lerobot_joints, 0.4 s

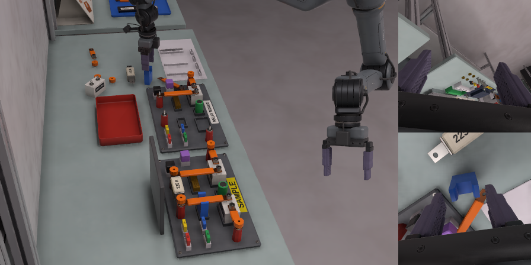R joints 70 84 -121 111 -41 -18 -16, 246 -461 90, 0 0 -100, -82 -57 0, 60. L joints -19 15 20 126 17 -89 -16, 363 505 237, 31 41 -86, -26 90 34, 94. Torso joints 629. Base. Camera 1332 897 1098, -57 -55 -61, -72 69 5
{"right_j1.pos": 69.7, "right_j2.pos": 84.2, "right_j3.pos": -121.2, "right_j4.pos": 111.3, "right_j5.pos": -41.4, "right_j6.pos": -18.5, "right_j7.pos": -15.6, "right_grip.pos": 64, "left_j1.pos": -18.6, "left_j2.pos": 14.9, "left_j3.pos": 20.2, "left_j4.pos": 126.0, "left_j5.pos": 16.7, "left_j6.pos": -88.6, "left_j7.pos": -16.1, "left_grip.pos": 100, "t1.pos": 628.7, "forward.pos": 0.0, "left.pos": 0.0, "turn_left.pos": 0.0}

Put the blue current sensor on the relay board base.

{"right_j1.pos": 65.7, "right_j2.pos": 79.5, "right_j3.pos": -122.4, "right_j4.pos": 106.5, "right_j5.pos": -35.7, "right_j6.pos": -18.0, "right_j7.pos": -16.3, "right_grip.pos": 64, "left_j1.pos": -18.6, "left_j2.pos": 14.9, "left_j3.pos": 20.2, "left_j4.pos": 126.0, "left_j5.pos": 16.7, "left_j6.pos": -88.6, "left_j7.pos": -16.0, "left_grip.pos": 100, "t1.pos": 628.7, "forward.pos": 0.1, "left.pos": 0.1, "turn_left.pos": 0.0}
